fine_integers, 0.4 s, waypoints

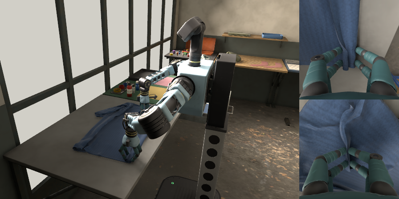R 403 -194 760, -2 2 -100, -52 86 3, 1, tips 19 -11 126, 19 5 125, -19 8 126, -19 -9 126. L 286 303 757, 5 1 -100, -100 -2 -5, 29, tips 19 23 131, 19 -23 131, -19 -22 131, -19 23 131. Base. Camera -128 1188 1512, 31 -86 -40, -94 -35 3
40291,-19355,75997,8402,-30169,-366,57,1861,-1128,12623,1857,549,12458,-1857,836,12576,-1857,-851,12580,28563,30347,75741,-22195,21683,-495,2929,1858,2270,13080,1857,-2279,13111,-1857,-2248,13093,-1857,2265,13090,0,0,0

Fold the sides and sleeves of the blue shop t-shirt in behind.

39984,-19001,76052,8408,-30168,-371,379,1862,-1218,12937,1857,885,12782,-1857,748,12786,-1857,-764,12793,27934,30301,75714,-22195,21688,-488,0,1858,811,12655,1857,-179,12367,-1857,-191,12348,-1857,206,12345,5,13,1
